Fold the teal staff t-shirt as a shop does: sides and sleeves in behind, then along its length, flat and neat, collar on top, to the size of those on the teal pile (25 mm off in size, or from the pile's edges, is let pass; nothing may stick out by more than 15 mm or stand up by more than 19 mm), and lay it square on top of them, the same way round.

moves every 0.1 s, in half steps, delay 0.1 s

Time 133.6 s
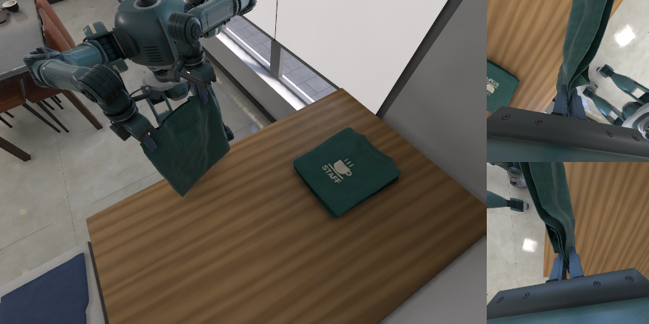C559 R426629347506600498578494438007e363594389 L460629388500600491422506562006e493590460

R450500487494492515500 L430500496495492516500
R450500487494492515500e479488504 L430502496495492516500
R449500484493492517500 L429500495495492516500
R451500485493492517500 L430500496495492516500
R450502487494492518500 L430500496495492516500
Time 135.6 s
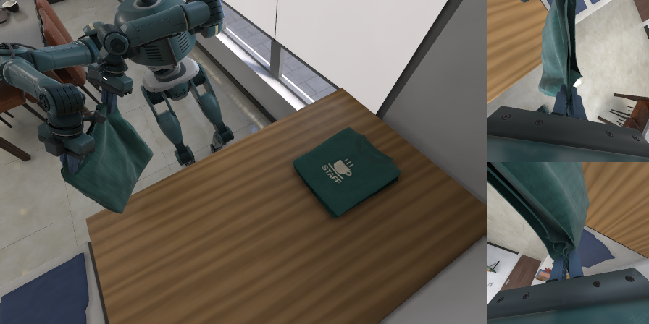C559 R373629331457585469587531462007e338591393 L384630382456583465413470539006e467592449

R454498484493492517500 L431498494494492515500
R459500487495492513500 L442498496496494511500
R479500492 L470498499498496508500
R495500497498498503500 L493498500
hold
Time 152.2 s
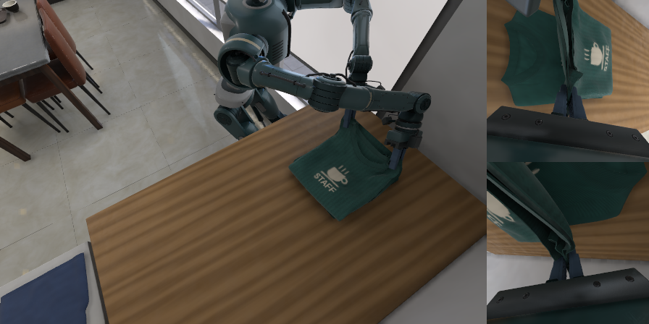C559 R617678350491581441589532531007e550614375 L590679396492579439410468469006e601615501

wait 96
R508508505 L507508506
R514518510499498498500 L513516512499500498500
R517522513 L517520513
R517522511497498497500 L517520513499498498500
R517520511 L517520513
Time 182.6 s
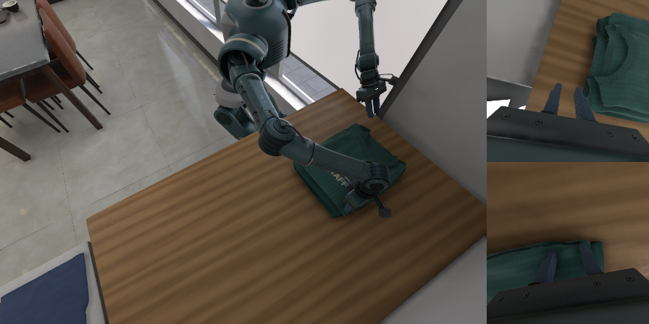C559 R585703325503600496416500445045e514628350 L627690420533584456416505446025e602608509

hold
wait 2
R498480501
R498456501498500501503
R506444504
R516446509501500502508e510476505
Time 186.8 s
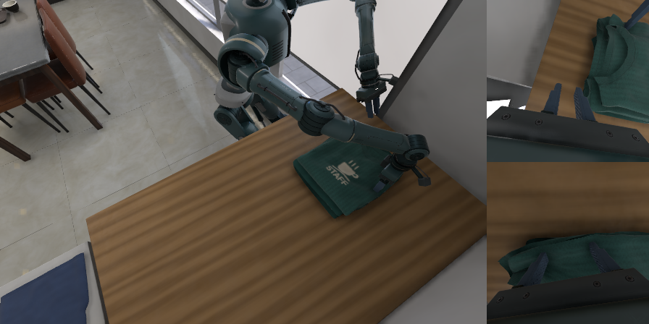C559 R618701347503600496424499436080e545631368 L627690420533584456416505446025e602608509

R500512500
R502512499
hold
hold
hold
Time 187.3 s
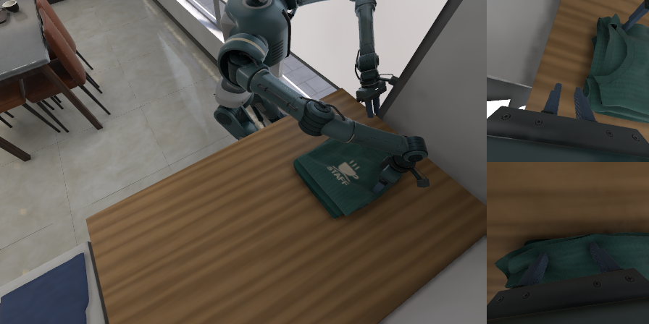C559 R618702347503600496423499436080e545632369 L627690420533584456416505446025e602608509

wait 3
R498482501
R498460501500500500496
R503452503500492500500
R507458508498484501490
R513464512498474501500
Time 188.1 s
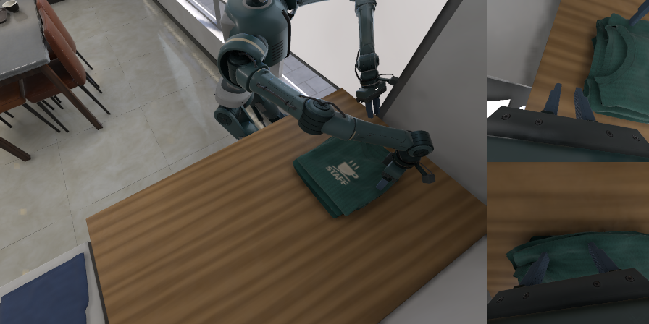C559 R618695347503600496426499433072e544629368 L627690420533584456416505446025e602608509

R516472513498468501494
R516476513498466501500
R514482516496466501495
R514490516496468501500
R514494516496466501494
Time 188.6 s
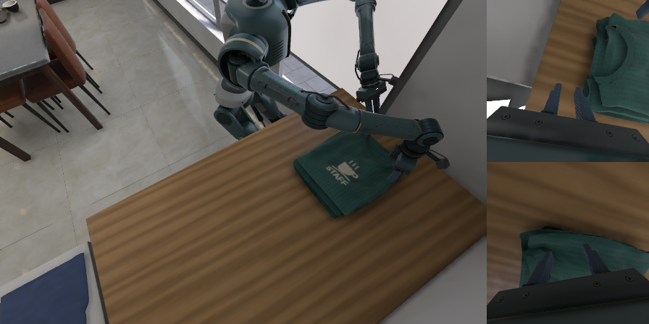C559 R622688351504600494449497414058e546626370 L627690420533584456416505446025e602608509

R514496516496466501500
R514498516494466502495
R513498517494468502500
R513496517496468501494
R514496516496466501500
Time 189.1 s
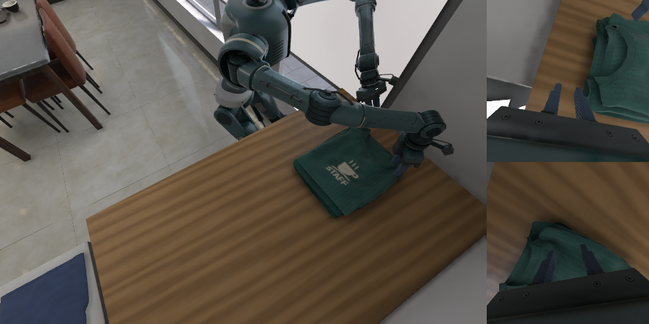C559 R625687356504599491478492403043e549625372 L627690420533584456416505446025e602608509

R515496518496466501495
R513498517497466503500
R513498517497466503494
R513498519496466501500
R515496518496466501495
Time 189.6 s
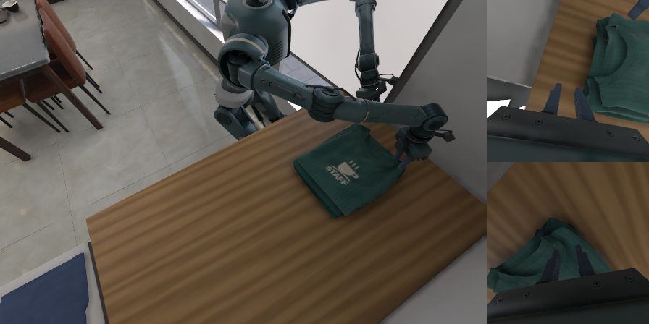C559 R629686360506599489511488401030e552625375 L627690420533584456416505446025e602608509

R514496516496468501500
R512498515496470501500
R508498510496480501500
hold
R500500500
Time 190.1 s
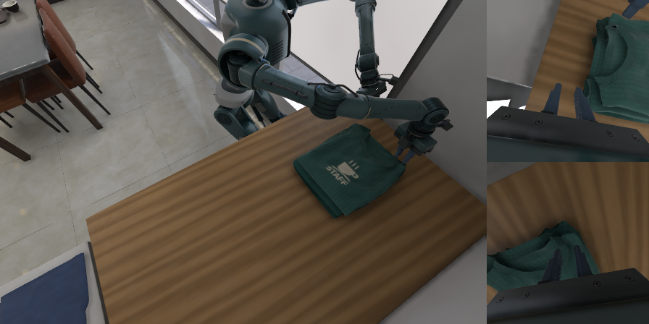C559 R632686364507599487534485407025e553625378 L627690420533584456416505446025e602608509

hold
R500502500500498500500
R503510501503492503500
R503518503506486504500
R506524504508484505500
R506522504507484506500
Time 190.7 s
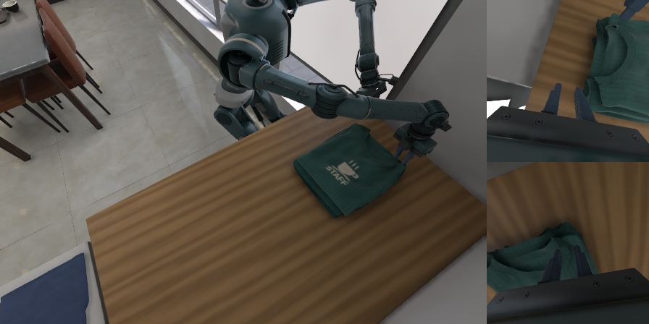C559 R633688364506599490541489410025e555626380 L627690420533584456416505446025e602608509

R505512502503490503500
R503504501
R500500500500500500500
hold
hold
R500504500
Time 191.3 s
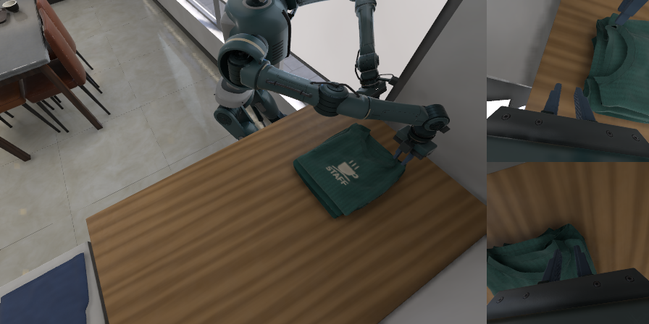C559 R633691365504600493547492412025e558629384 L627690420533584456416505446025e602608509

R500510500
R500512500
R500512500
R500512500
R500512500
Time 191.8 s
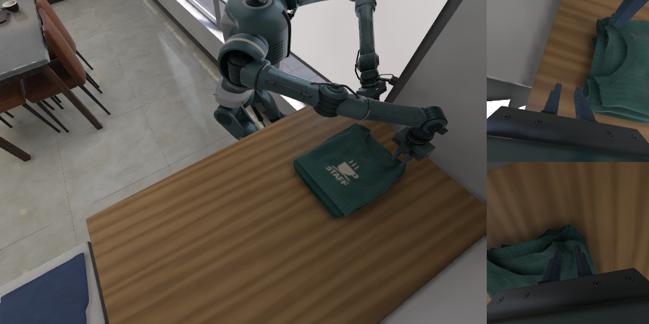C559 R633693365504600493547492412025e558631385 L627690420533584456416505446025e602608509

R500510500
R500510500
R500512500
R500512500
R500512500
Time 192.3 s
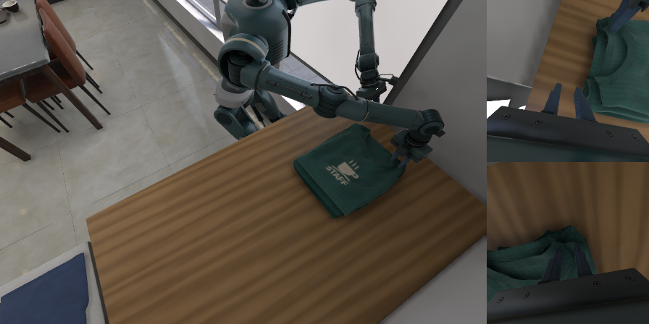C559 R633696365504600493547492412025e558632385 L627690420533584456416505446025e602608509

R499512498
R500512500
R500510500
R500510500
R500512500
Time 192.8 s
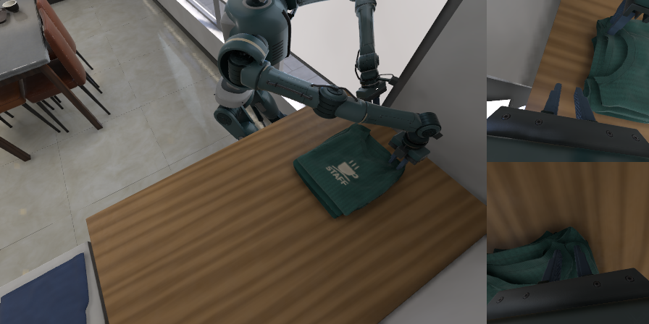C559 R633699365504600493547492412025e559634386 L627690420533584456416505446025e602608509

R500512500
R500512500
R500514500
R500514500
R500514500
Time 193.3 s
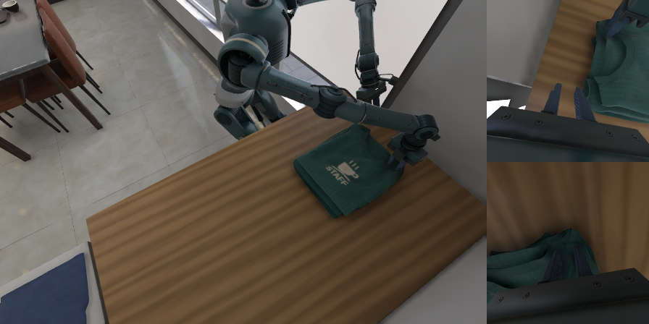C559 R633702365504600493547492412025e559636388 L627690420533584456416505446025e602608509

R500498500
hold
hold
hold
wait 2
R501504497501500497503
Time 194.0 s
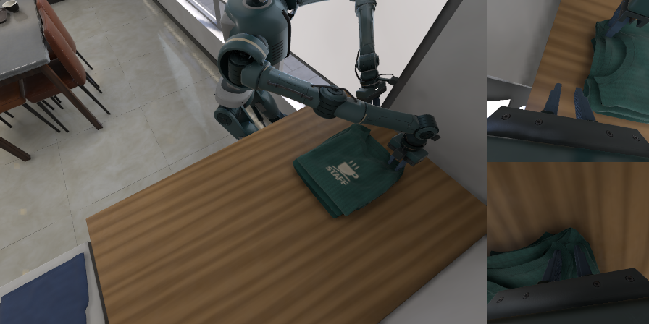C559 R634702365504600493547492412025e559636388 L627690420533584456416505446025e602608509

R503506497502500495507
R502506495504500494500
R503504497505498492504
R501504497505498492500
R501502497505500492503
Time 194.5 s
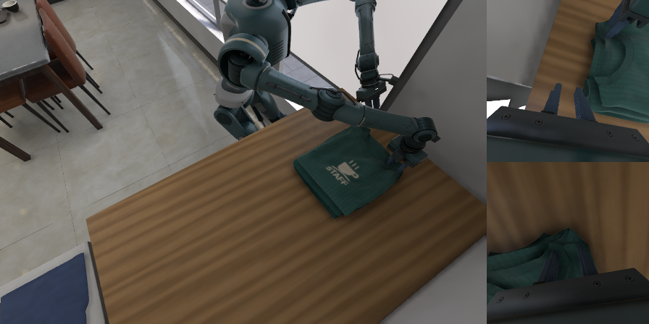C559 R634702364509600496547492412035e557636384 L627690420533584456416505446025e602608509

R503502497505500492500
R502502495504500492500
R501502497502500495500
hold
hold
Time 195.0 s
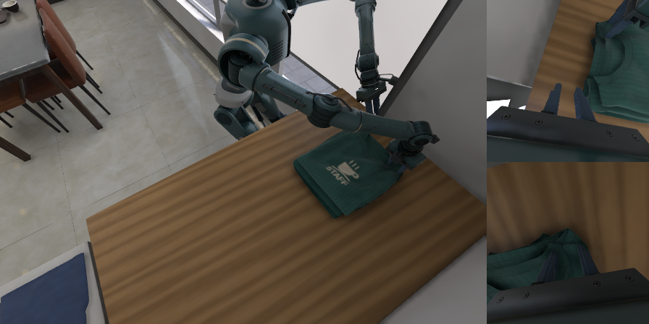C559 R634702363515599500546493412038e553635378 L627690420533584456416505446025e602608509

hold
R500488500499498503500
R500474500499498503503
R498466501497500503500
R493466498497500503504
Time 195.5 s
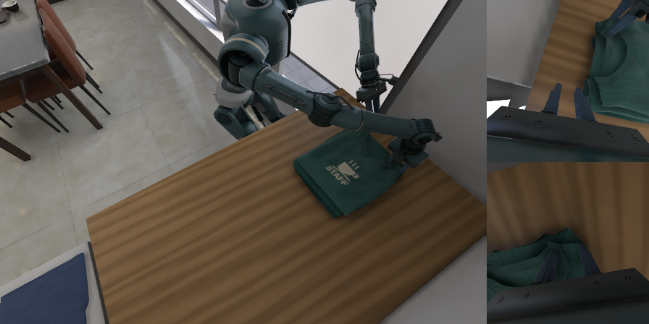C559 R634699363514599500547493412041e554634378 L627690420533584456416505446025e602608509

R487466500495500504500
R483468500495500504505
R482466502495500504500
R482470502496502506500
R490482502
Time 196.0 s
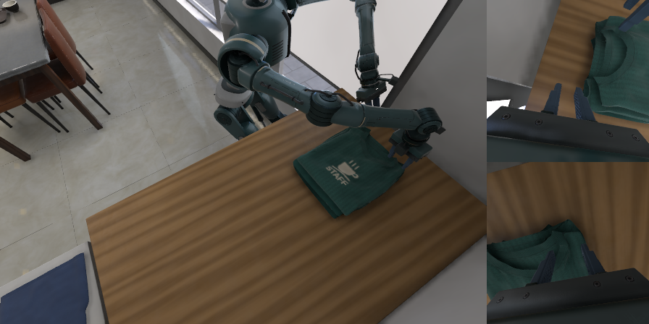C559 R630690364511599495547491412050e550628374 L627690420533584456416505446025e602608509

R496494499499500503500
hold
hold
R482484504504496494510
R462468507507490489520
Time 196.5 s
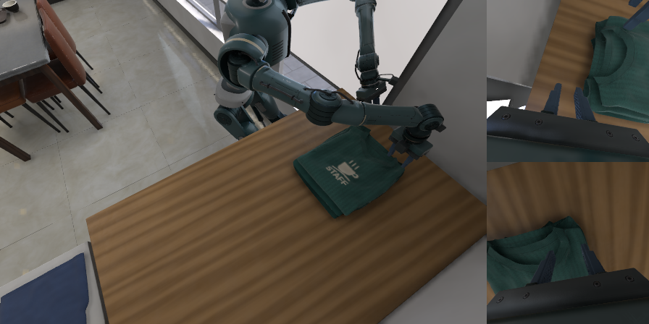C559 R629688364509599494548491413050e550626373 L627690420533584456416505446025e602608509

R451458505510488486500
R451460507510488486517
R453460506510488488500
R453460506510488488512
R453460506510488488500
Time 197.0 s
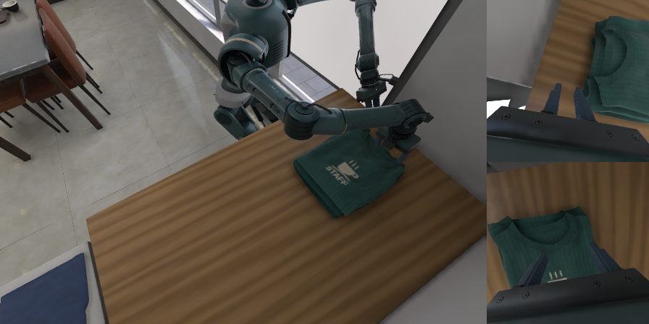C559 R617677365522597504556491417084e531621358 L627690420533584456416505446025e602608509

R458464507509488488500
R472478504506492493500
R490492502
hold
hold
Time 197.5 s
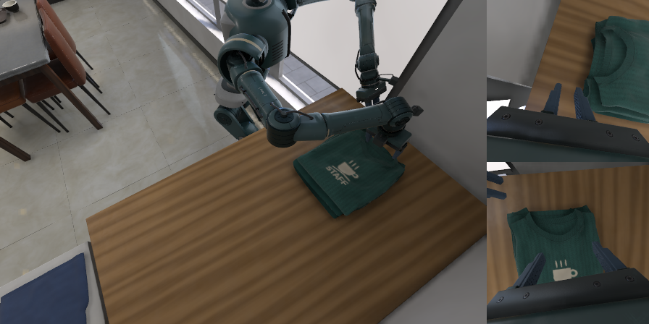C559 R609671366528595511561491421091e519620352 L627690420533584456416505446025e602608509

R482502485500500500503
R463502469501500502505
R456500461
R457500463
R457500465499500503500
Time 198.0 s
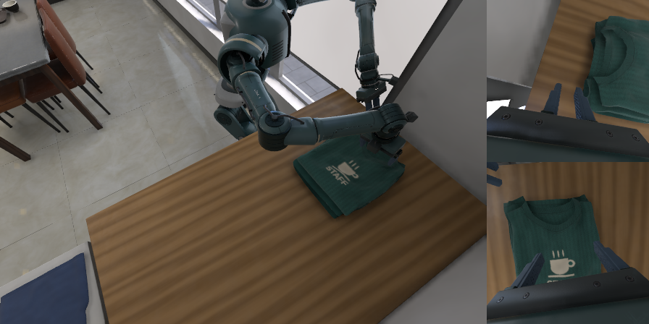C559 R602671360527596511561492421096e513621350 L627690420533584456416505446025e602608509

R457500463499500503505
R457500465
R460500466
R473500478
hold
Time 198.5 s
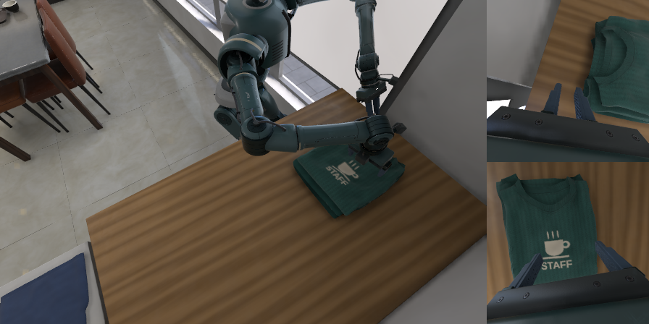C559 R591671351527596511561492421101e502622348 L627690420533584456416505446025e602608509

hold
hold
R493516494496504508485e507492502 L477494485505502507506
R489530487494506513470 L454488472510502511512
R486536486492506514500 L445484465513504512500
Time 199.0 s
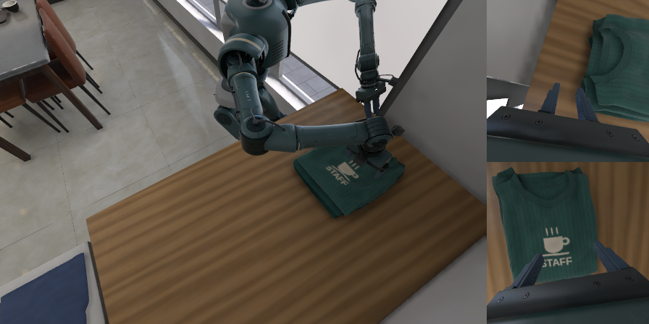C559 R589673350523597508560493420092e501622347 L624690418530586458415504447035e602608508

R484536487492506514472 L445484467512504515505
R487534488492506514500 L446492469512502515500
R491532488493506515480 L446498469513502512504
R492532490495506515500 L445504467514502510500
R492530490494506513489 L446508469515500507503
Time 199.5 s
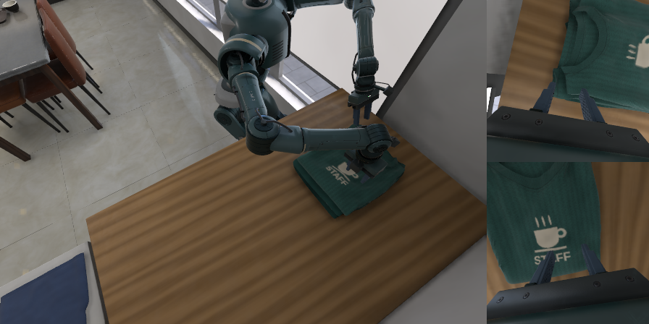C559 R586682346510599501556495417050e505623348 L609687409518593469414500449047e598609497

R492528490494506513500 L444512469515500507500
R493530492496506512500 L447514471514500508500
R496540495 L468530482508500505500
R499550498499500503500 L490544495
R500548500 L502546499
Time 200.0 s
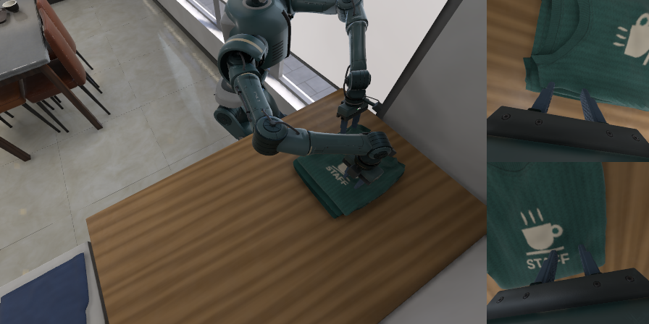C559 R585692344501600497553497415041e510625349 L597693402513597479414500449050e591614485

R500538500 L502540499
R500530500 L500530500
R500524500 L500522500
R500516500 L502516499
R499512498 L500512500
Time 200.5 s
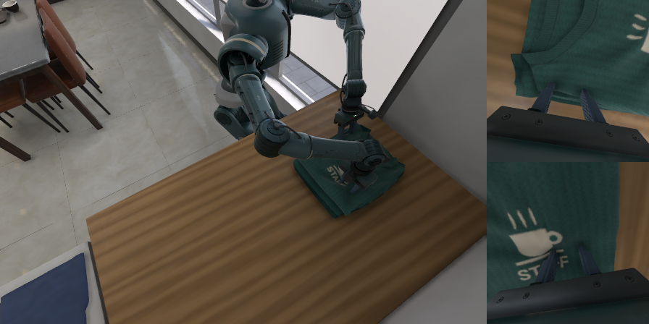C559 R585701344501600497553497415041e511628349 L597701402513597479414500449049e591620483

hold
hold
hold
L502502499
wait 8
R500484500
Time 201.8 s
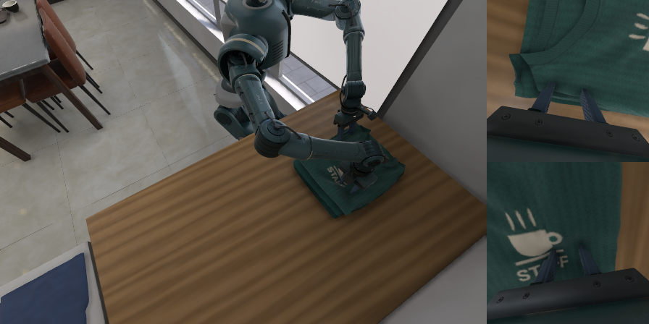C559 R585702344501600497553497415041e511629349 L597702402513597479414500449049e591621483

R497464499499500498506
R490458497
R482460496500500500515
R475464496
R471468496500500500511
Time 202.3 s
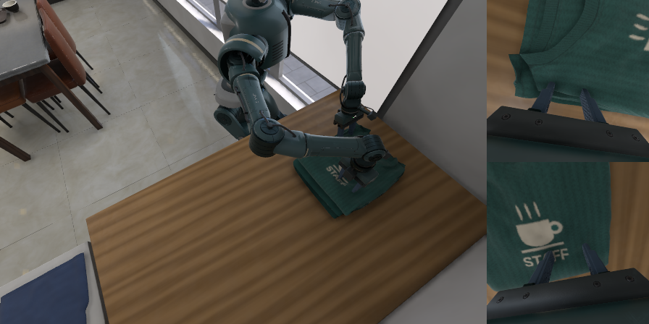C559 R582693344502600497553497415056e507626348 L597702402513597479414500449049e591621483

R464482494
R459496492500500500512
R455502493
R457506494
R473524495e478500499
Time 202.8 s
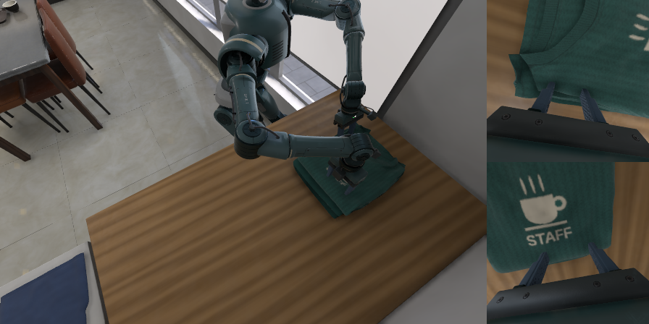C559 R571690342502600497553496415076e497625347 L597702402513597479414500449049e591621483

R489544498
R500544500
R500538500
R500528500
R500524500
